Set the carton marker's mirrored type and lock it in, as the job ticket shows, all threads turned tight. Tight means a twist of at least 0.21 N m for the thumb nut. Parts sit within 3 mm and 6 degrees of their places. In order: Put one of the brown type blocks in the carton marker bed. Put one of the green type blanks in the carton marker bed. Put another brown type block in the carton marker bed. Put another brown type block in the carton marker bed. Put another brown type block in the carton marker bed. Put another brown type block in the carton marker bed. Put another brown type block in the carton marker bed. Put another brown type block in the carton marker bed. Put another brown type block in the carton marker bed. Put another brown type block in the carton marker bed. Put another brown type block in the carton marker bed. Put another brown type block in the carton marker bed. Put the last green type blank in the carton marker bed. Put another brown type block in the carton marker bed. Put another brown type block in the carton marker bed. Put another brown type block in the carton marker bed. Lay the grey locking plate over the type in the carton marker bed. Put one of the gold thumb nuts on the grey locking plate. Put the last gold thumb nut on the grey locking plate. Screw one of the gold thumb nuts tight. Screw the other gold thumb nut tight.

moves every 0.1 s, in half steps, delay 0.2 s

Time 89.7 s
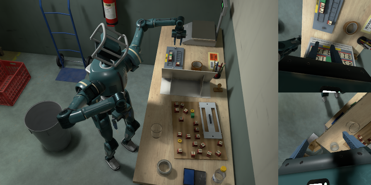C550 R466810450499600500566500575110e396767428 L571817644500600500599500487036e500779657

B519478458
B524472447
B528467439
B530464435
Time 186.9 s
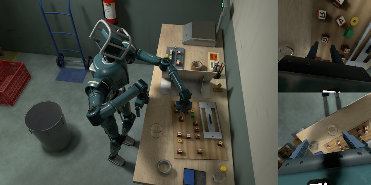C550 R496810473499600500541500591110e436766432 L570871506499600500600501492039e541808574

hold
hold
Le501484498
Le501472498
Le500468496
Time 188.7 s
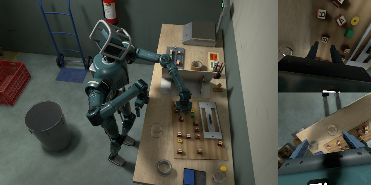C550 R496810473499600500541500591110e435767432 L571872506500600500600500493039e540797571

L502554501
L502534501
L500516500
hold
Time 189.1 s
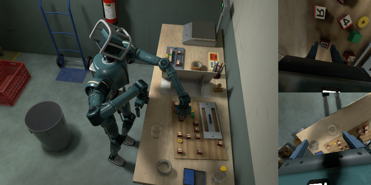C550 R496810473499600500541500591110e435766432 L571883506500600500600500493039e539804568

hold
L500500500500500500461
hold
hold
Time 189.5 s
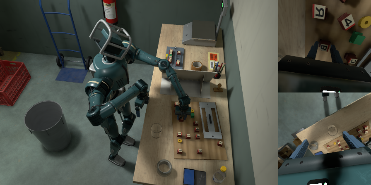C550 R496810473499600500541500591110e435766432 L571886506500600500600500493039e538805568

hold
hold
hold
hold
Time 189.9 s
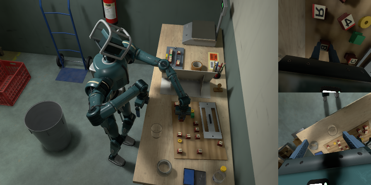C550 R496810473499600500541500591110e435766432 L571886506500600500600500493025e538805568

hold
L500482500
L500462500
L501432503500496500500
L499412511500492500500e513438523
L501402528500482500500e516426542
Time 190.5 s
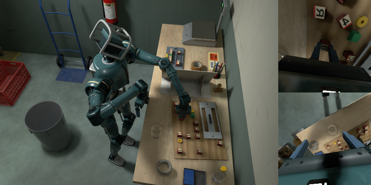C550 R496810473499600500541500591110e435766432 L571881506500600500600500493025e539803569

L500408547502472501500e517428558
L499418558500466500500e517434567
L499428563500462500500e510436568
L499432563502460501500
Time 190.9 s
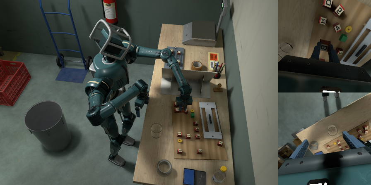C550 R496810473499600500541500591110e435766432 L571861512500600500600500509025e542789577

L499430563501460503500
L499432563500462500500
L501430564500462500500
L501430564502462501500
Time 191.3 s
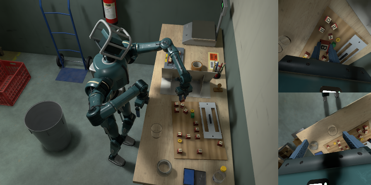C550 R496810473499600500541500591110e435766432 L571847526500600500593500536025e544777592

L499432563502462501500e484456557
L498436564500460500500e480456560
L498438564500462500500
L499442567502462501500
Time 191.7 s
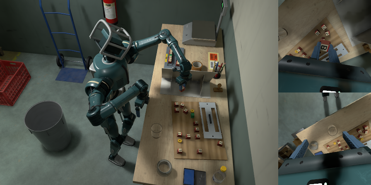C550 R496810473499600500541500591110e435766432 L571832539501600500579500561025e541768605

L498444569502460501500
L497448571500460500500
L496452572500460500500e473480560
L496460572500462500500e471482557
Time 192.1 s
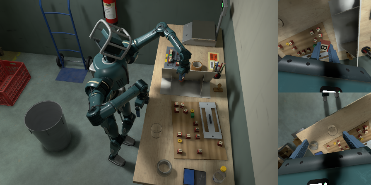C550 R496810473499600500541500591110e435766432 L570820553500600500559500581025e537761618

L495464574500462500500e471492560
L494472576500462500500e480512564
L494480580502462501500e481522567
L492490586502460501500e476522569
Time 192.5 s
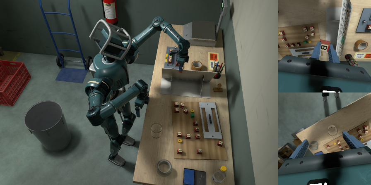C550 R496810473499600500541500591110e435767432 L569812568501600500534500594025e531758631

L491500588500460500500e470524570
L492512586500462500500e469530569
L492522586500462500500e472544567
L491532583502462501500e476558564
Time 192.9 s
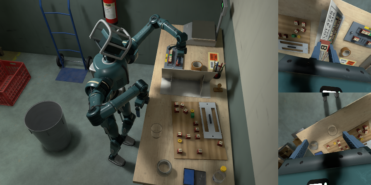C550 R496810473499600500541500591110e435766432 L567811586500600500506500600025e526763646

L493536580500462500500
L493542575500460500500
L494546573500460500500e471564548
L494552573502460501500e471570543
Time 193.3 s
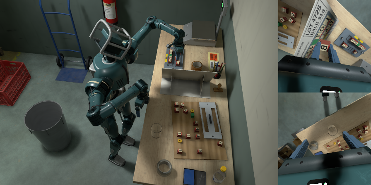C550 R496810473499600500541500591110e435766432 L566816601500600500482500598025e520774660

L494554571502462501500e465566541
L495556567500462500500e464562535
L495558565500462500500
L495564565500460500500
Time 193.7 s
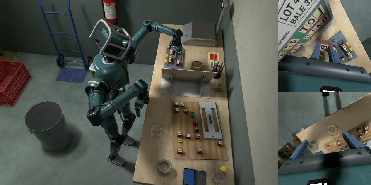C550 R496810473499600500541500591110e435766432 L564828618500600500452500587025e513788669

L495566565500460500500
L496566563500462500500
L496566563500462500500e459538517
L496568563500462500500e458524516
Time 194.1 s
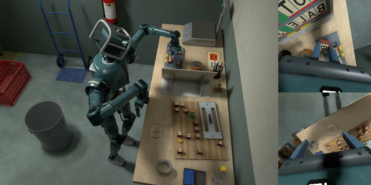C550 R496810473499600500541500591110e435766432 L563842632500600499429500570025e505801675

L496566563503460499500
L496566563501460498500
L497566562500462500500
L496564559500464500500
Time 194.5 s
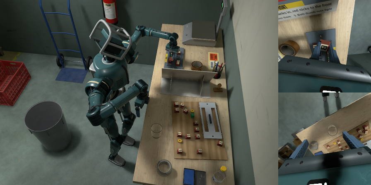C550 R496810473499600500541500591110e435766432 L562856645500600500412500547025e496807678

L497560555500466500500
L498546542500474500500
L498532530500482500500
L499518515501490498500
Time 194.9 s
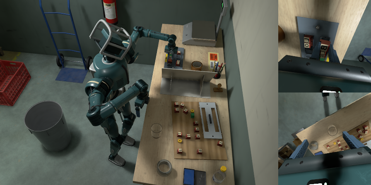C550 R496810473499600500541500591110e435766432 L561869657500600500403500523025e490810680

L500510504
hold
hold
hold
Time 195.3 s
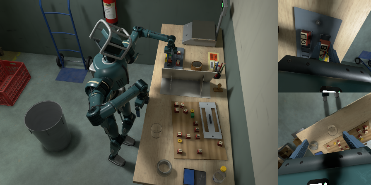C550 R496810473499600500541500591110e435766432 L561873660500600500401500517025e489810680

L499516497
L498534495501500503500
L498546495e514482498
L500546496e517480498
L500538500e514480498
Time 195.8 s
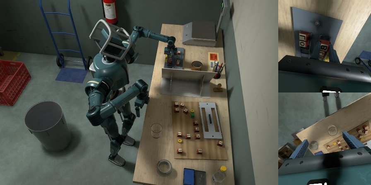C550 R496810473499600500541500591110e435766432 L561876660500600500401500517025e490810680

L500528500
L500514500
hold
hold
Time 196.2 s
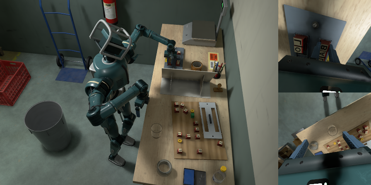C550 R496810473499600500541500591110e435767432 L561884659499600501401499517025e493806680

L501502498498500499511
hold
L500502500500500500500
hold
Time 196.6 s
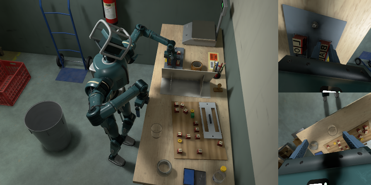C550 R496810473499600500541500591110e435767432 L561885659499600501401499517025e493806679

L500490500
L500474500
L502450501
L504426502
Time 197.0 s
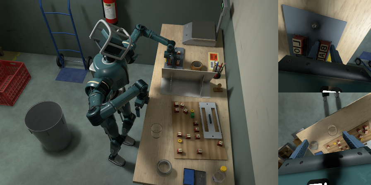C550 R496810473499600500541500591110e435767432 L561885659499600500401499517036e493806679

L512410508
L523402516
L535402525
L543404527
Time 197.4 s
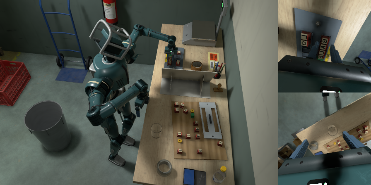C550 R496810473499600500541500591110e436766432 L562873660500600500401500517036e491806680

L546406528
L545408530
L545408530
L547408531
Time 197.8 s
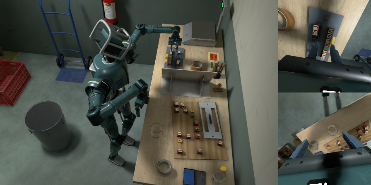C550 R496810473499600500541500591110e436766432 L570850665499600500401499517036e497803678

L545410530
L544414527
L535428523e549458467
L525446517e533462475
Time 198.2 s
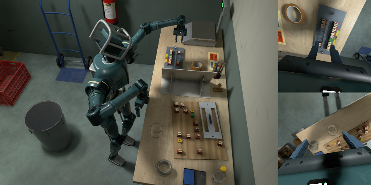C550 R496810473499600500541500591110e435766432 L580831672499600500401499517036e508797673

L514468512
hold
hold
hold
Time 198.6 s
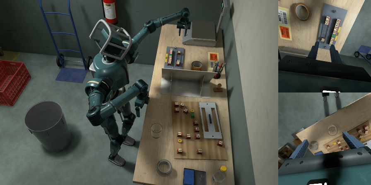C550 R496810473499600500541500591110e435766432 L585819675499600500401499517036e516790668

L500500500
B500500499
B502497492
B505492480
B508486464
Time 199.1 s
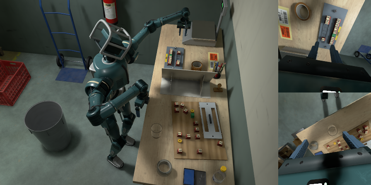C550 R496810473499600500541500591110e435766432 L586819676499600500401499517036e516790668

B511481451
B513477439
B514474432
L500500500 B515472426
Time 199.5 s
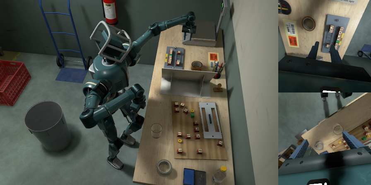C550 R490810465499600500547500588110e424766426 L594819661499600500403499524036e527790654

B516471424
B516472426
B515473431
B513477439
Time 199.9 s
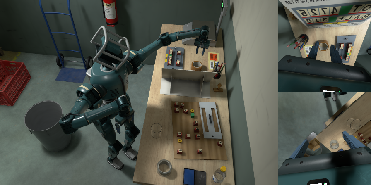C550 R471810443499600500564500577110e398766419 L612819614499600500410499543036e545790620

B511481449
B508486461
B505491476
B502496489
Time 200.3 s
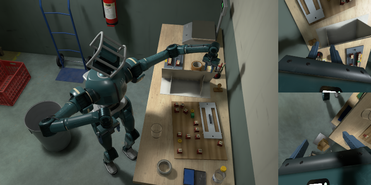C550 R449810426500600501578500563110e373766416 L620819566499600501420499560036e555790587

B503498491
B508496480
B515493463
B520489449
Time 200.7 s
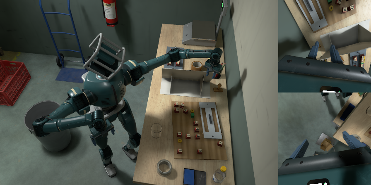C550 R440810422500600501582500557110e367766417 L621819550499600501424499565036e557790578

B523487438
B526485431
B528483425
B528483423
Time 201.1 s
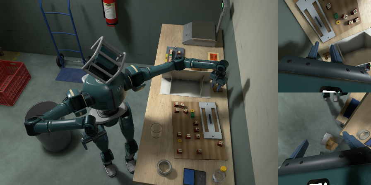C550 R430810414500600501588500548110e354766418 L623819521499600500432499573036e564790552

B527483425
B526485430
B523487439
B519490450
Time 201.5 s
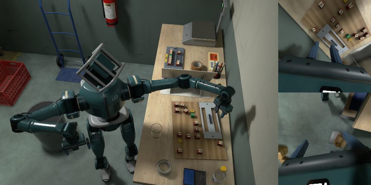C550 R403810403500600501597500525110e333766424 L617819460500600501451499587036e567790509

B514492463
B509495477
hold
hold
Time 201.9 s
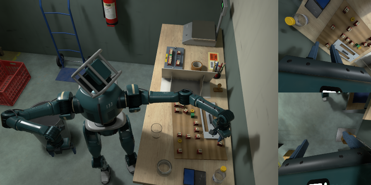C550 R386810399500600501599500510110e319766431 L606819423500600501465499594036e564790479

hold
hold
hold
hold
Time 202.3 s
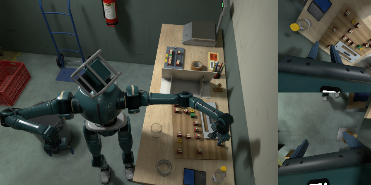C550 R384810400500600501600500509110e318766432 L604819421500600501466499594036e563790477

hold
L508514509500494500503
L518532520499486498500
L531556532499476498500
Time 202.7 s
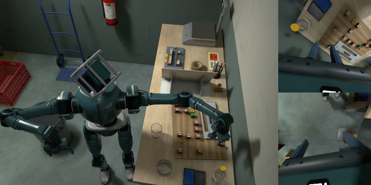C550 R384810399500600501600500509110e318766432 L604819420500600501467499594036e563790477

L541572545498470497500
L547584553498464497500
L548588555498462497500
L550590554497462495500
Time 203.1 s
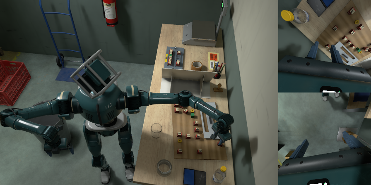C550 R384810399500600501600500509110e318766432 L609827425501600500455500589039e564795482

L551590555497462495500
L551588555497462495500
L550586554498462497500
L548586552496462498500
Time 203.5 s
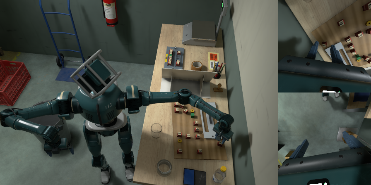C550 R384810399500600501600500509110e318766432 L620848438504600499430504572039e564800491

L544580548495464496500
L534562537495472496500
L524540525498482497500
L513522513499492498500
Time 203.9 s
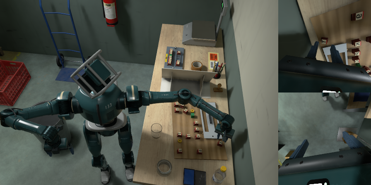C550 R384810399500600501600500509110e318766432 L630866449507600498413507550039e564801491

L505512504
hold
hold
hold
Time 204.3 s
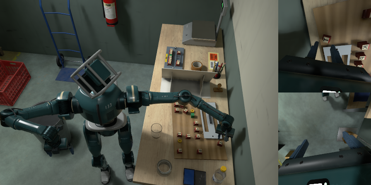C550 R384810399500600501600500509110e318766432 L634872453508600498410509542039e564801489

L497518499500498500500
L496538501
L496554501
L496560501500498500500
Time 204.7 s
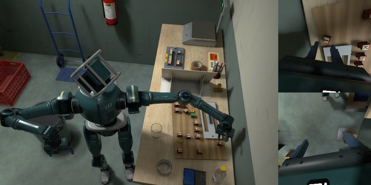C550 R384810399500600501600500509110e318766432 L633873453509600498410509542039e564801489

L498552501
L500534500
L500516500
hold
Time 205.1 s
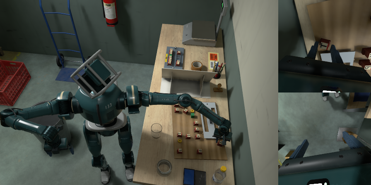C550 R384810399500600501600500509110e318766432 L633884453509600498409509541039e564803484

L500500500
L500500500500500500461
hold
hold
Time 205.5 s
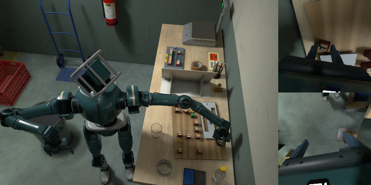C550 R384810399500600501600500509110e318766432 L633886453509600498409509541039e564804483

hold
hold
hold
hold
